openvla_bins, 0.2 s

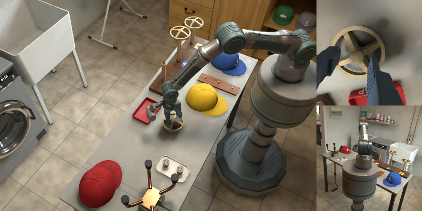R 59 78 1649, 1 61 80, -90 36 -25, 56. Base. Camera 1422, 0 -61 -80

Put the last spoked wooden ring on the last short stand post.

129 137 139 128 128 128 157 128 128 128
